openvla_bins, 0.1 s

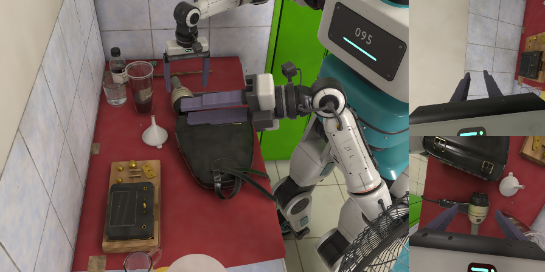R -60 -172 1365, -4 71 70, -96 16 -21, 112. L -27 -48 795, -97 9 23, 24 48 85, 40. Base. Camera 982, 1 -70 -72

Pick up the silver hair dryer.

127 138 134 127 130 124 224 128 128 128 128 128 128 80 128 128 128
